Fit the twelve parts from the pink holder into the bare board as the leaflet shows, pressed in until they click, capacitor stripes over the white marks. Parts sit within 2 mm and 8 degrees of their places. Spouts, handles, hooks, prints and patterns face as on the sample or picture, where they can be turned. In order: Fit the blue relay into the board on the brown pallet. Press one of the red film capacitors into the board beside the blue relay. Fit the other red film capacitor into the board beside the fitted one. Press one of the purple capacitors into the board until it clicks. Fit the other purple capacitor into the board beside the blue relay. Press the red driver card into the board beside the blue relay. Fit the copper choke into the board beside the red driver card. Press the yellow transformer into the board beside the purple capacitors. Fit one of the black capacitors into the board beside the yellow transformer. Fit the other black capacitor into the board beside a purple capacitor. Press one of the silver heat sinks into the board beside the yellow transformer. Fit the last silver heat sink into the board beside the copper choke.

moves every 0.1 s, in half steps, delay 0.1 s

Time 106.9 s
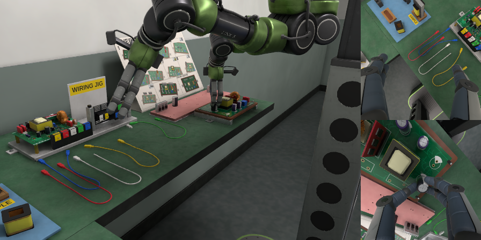C521 R534590526501600494510493401013t500486643i512515646m488516646e620521521 L465552411452587487484506598126t500575645i512426647m488426647e567518446

hold
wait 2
R503502499t500520490i500481492m500482492
R502506501t500515494i500486495m500486495
Rt500511496i500489496m500489496
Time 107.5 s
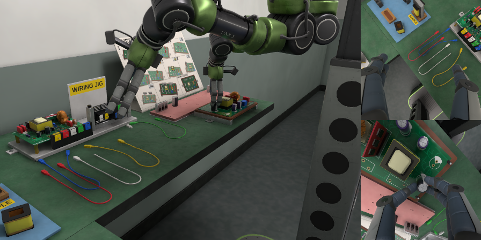C521 R534590526502600494510493401013t500485644i512515646m488516646e620521521 L465552411452587487484506598126t500575645i512426647m488426647e567518446

Rt500509497i500491497m500492497
Rt500507498i500492497m500493498
Rt500506499i500493498m500494499
Rt500505499i500494498m500494499
Rt500504499m500495499
Rt500502499i500497499m500497499
Rt500500499i500499500m500500499
Rt500499500i500501500m500501500
Rt500497500i500503500m500503500
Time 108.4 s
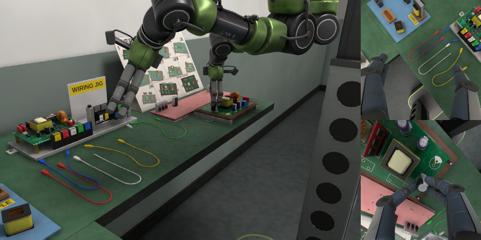C521 R534590526502600494510493401016t500484644i512516647m488517646e620521521 L465552411452587487484506598126t500575645i512426647m488426647e567518446

Rt500496500i500504500m500504500
Rt500496500i500504500m500504500
R503500499t500498500
Rt500498501i500503500
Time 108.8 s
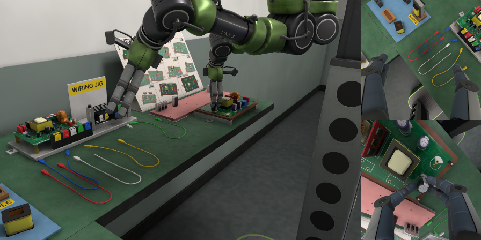C521 R534590526502600494510493401023t500480644i512520647m488521646e620521521 L465552411452587487484506598126t500575645i512426647m488426647e567518446

R503494499t500498501
R503486499t500497501i500501500
R502472501
R500458500
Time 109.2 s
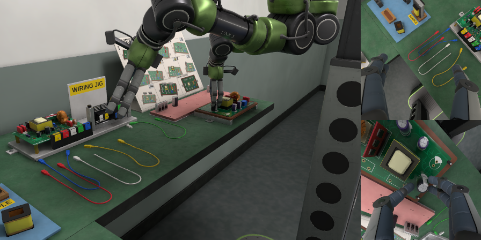C521 R534589526502600494510493401028t500478645i512523647m488522646e620521521 L465552411452587487484506598126t500575645i512426647m488426647e567518446

R488458508500502500500
R466470520502506501500
R431484541504512502500
R395494565506520500500
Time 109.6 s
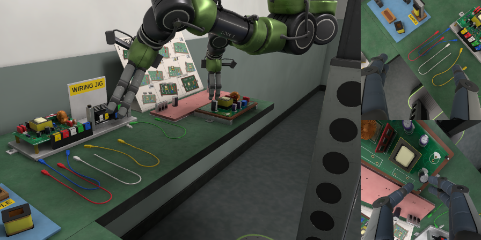C521 R531583528502600494508494400029t500477645i512523647m488522646e618521520 L465552411452587487484506598126t500575645i512426647m488426647e567518446

R369498582506524500500
R354500591508526501500
R366504583507524503500
R392514568507520503500
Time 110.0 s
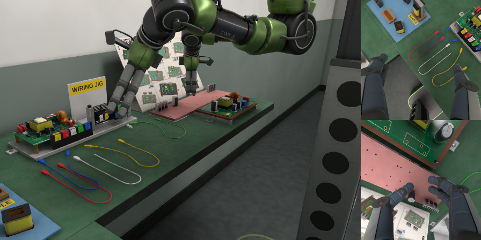C521 R509583542501600497494497400029t500477645i512523647m488522646e597520521 L465552411452587487484506598126t500575645i512426647m488426647e567518446

R431520545
R465520522504506502500
R490514509
R499508502
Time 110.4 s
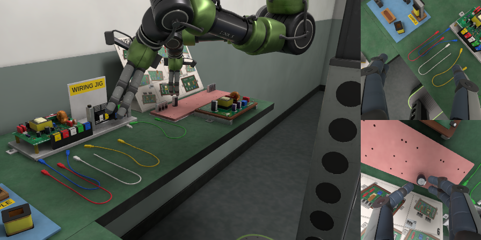C521 R496586549500600500487500401029t500477645i512523647m488522646e579515523 L465552411452587487484506598126t500575645i512426647m488426647e567518446

hold
hold
hold
R503506499
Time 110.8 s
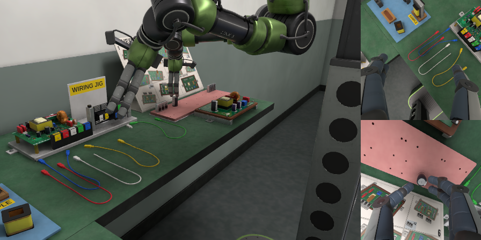C521 R496587550500600500487500401029t500477645i512523647m488522646e578514524 L465552411452587487484506598126t500575645i512426647m488426647e567518446

R503512499
R503520499
R503524499
R502522501
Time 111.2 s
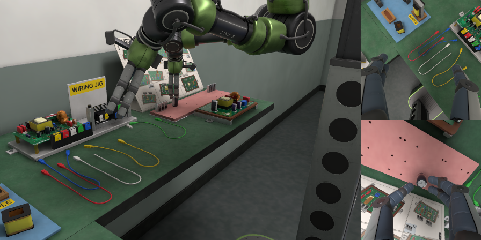C521 R496590549500600500487500401029t500477645i512523647m488522646e578514524 L465552411452587487484506598126t500575645i512426647m488426647e567518446

R502518501
hold
hold
R503500499
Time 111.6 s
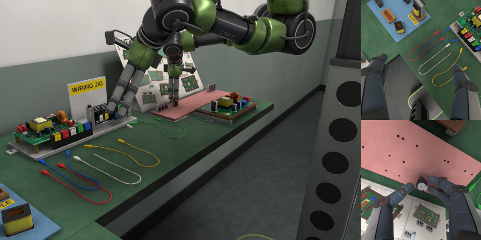C521 R496593550500600500487500401029t500477645i512523647m488522646e577514524 L465552411452587487484506598126t500575645i512426647m488426647e567518446

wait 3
Rt500504500i500495500m500496500
Rm500495500
Rt500504500i500495500
Rt500504500i500494500m500495500
Rt500504500i500495500m500495500
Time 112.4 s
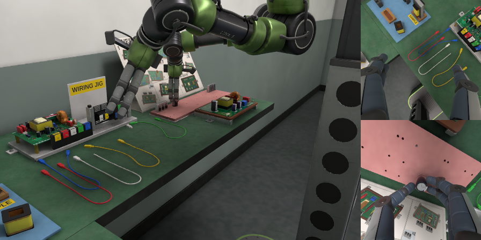C521 R496593549500600500487500401021t500480645i512518647m488518646e577514524 L465552411452587487484506598126t500575645i512426647m488426647e567518446

Rt500504500i500494500m500495500
Rt500499500i500500499m500495500
Rt500503499i500497499m500499499
Rt500507497i500495497m500497498
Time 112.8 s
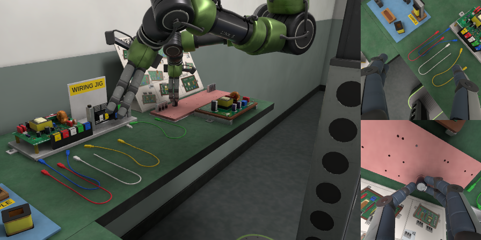C521 R496593549500600500487500401017t500481646i512516647m488515647e577514524 L465552411452587487484506598126t500575645i512426647m488426647e567518446

Rt500509497i500493498m500497498
R502498501t500507498i500494499
R502488501i500494498
R505472498500498500500m500496499
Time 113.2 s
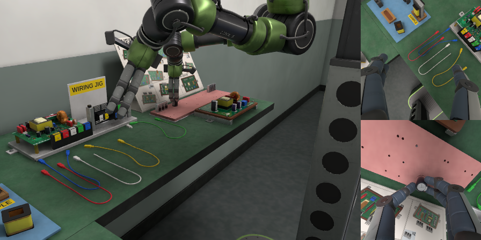C521 R496593549500600500487500401015t500483645i512515647m488515646e577514524 L465552411452587487484506598126t500575645i512426647m488426647e567518446

R515440491500488500500
R532412481500474500500t500506498
R563410459498444499500
R594426439499414497500t500507497i500493497m500495498
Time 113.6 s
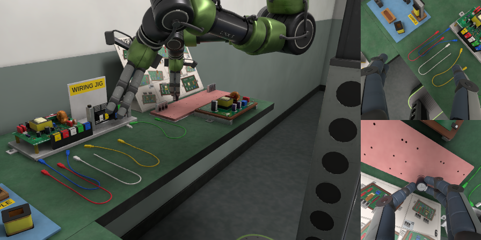C521 R498585548500600500493500400015t500483645i512515647m488515646e582516523 L465552411452587487484506598126t500575645i512426647m488426647e567518446

R622456421499388497500t500508497m500494498
R634478412499374497500
R640492408497368497500
R637498410497370497500i500492498
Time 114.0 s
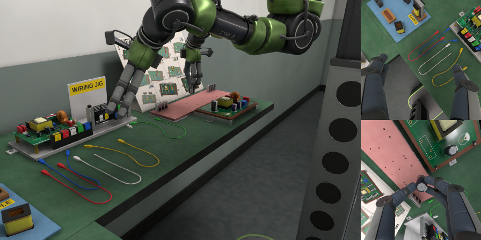C521 R515575536502600500548499412015t500483645i512515646m488515646e609521520 L465552411452587487484506598126t500575645i512426647m488426647e567518446

R628502417494378498500
R611508425494394498500
R581530447496424498500
R549554466496452498500
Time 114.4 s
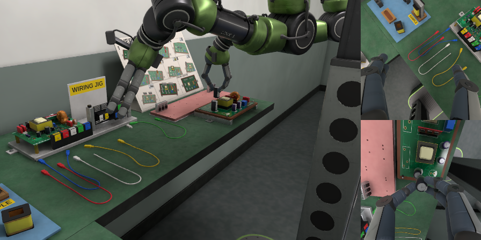C521 R537575522504600500594496466015t500483645i512515647m488515646e637518522 L465552411452587487484506598126t500575645i512426647m488426647e567518446

R524562484
R509552493
R503532497
R501514498499500502500
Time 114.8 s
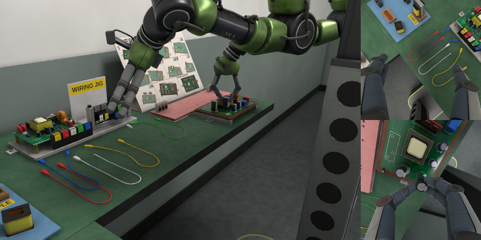C521 R543584517505600500599495486015t500483645i512515647m488515646e643517523 L465552411452587487484506598126t500575645i512426647m488426647e567518446

hold
hold
hold
hold
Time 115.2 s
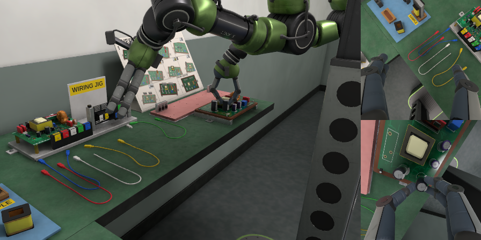C521 R543586517504600500599496486015t500483645i512515647m488515646e644517523 L465552411452587487484506598126t500575645i512426647m488426647e567518446

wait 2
R502502501502500501500
R504504502
R504508500
R503510499
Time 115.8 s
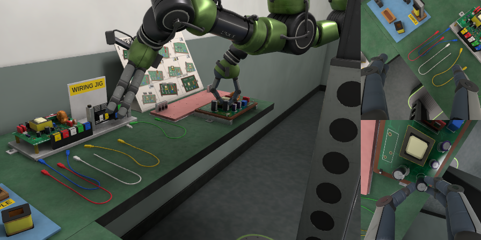C521 R544586517504600500599496486015t500483645i512515647m488515646e644517523 L465552411452587487484506598126t500575645i512426647m488426647e567518446

R501512498
R500512500
hold
hold
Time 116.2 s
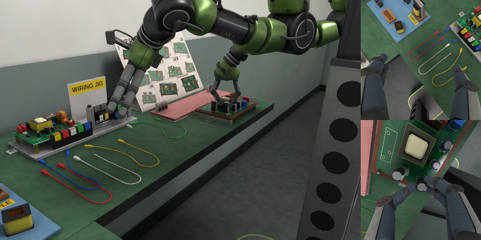C521 R544588517504600500599497486015t500483645i512515647m488515646e644517523 L465552411452587487484506598126t500575645i512426647m488426647e567518446

R502506501
hold
hold
R502508501t500513495i500487495m500489496
R502510501t500522490i500481492m500483493
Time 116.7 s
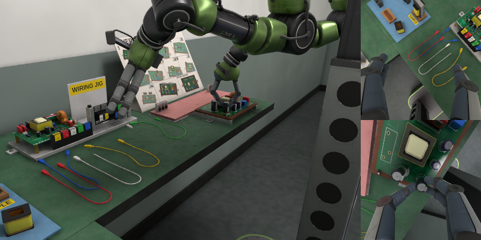C521 R543588517504600500599497486014t500483645i512515647m488515646e643517523 L465552411452587487484506598126t500575645i512426647m488426647e567518446

R502516501501502498500t500524488i500479490m500481491
R500520500500502496500i500479491m500481492
R500524500500500494500
R500526500499500493500t500522489
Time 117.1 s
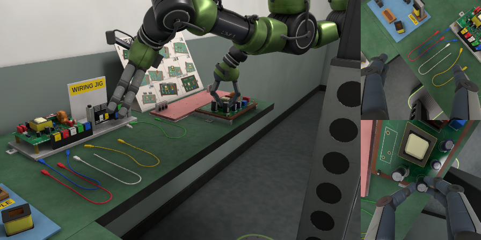C521 R543589517504600500599496486012t500485644i512514646m488514645e643517523 L465552411452586487484506598126t500575645i512426647m488426647e567518446

R502528501t500523489
R502524501
R502524501499500497500
hold
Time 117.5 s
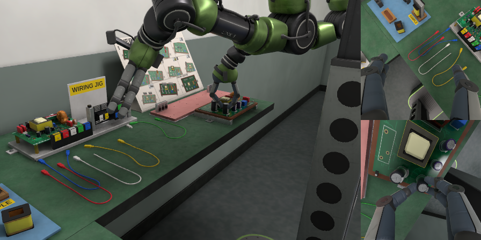C521 R543590517507600500599493486012t500486643i512515646m488515646e641517522 L465552411452586487484506598126t500575645i512426647m488426647e567518446

hold
hold
R502514501
R502506501
